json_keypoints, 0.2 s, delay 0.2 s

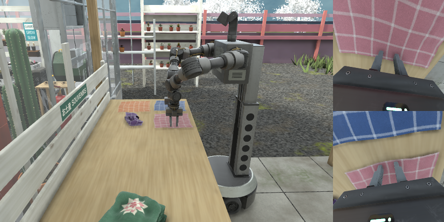R 477 38 818, 0 0 -100, -100 1 0, 31. L 478 268 818, 0 0 -100, -100 1 0, 30. Base. Camera 604 1750 1486, -5 -93 -36, -100 5 0
{"right": {"points": [476.9, 37.9, 937.7, 501.9, 37.5, 817.6, 451.1, 38.2, 817.8]}, "left": {"points": [477.6, 267.9, 938.4, 452.6, 268.2, 818.4, 502.7, 267.6, 818.4]}, "base": [0.0, 0.0, 0.000]}

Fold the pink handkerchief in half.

{"right": {"points": [477.1, 38.2, 935.7, 502.1, 37.8, 815.6, 451.2, 38.5, 815.8]}, "left": {"points": [477.6, 268.1, 935.6, 452.6, 268.4, 815.6, 502.7, 267.8, 815.6]}, "base": [-0.2, 0.0, 0.000]}
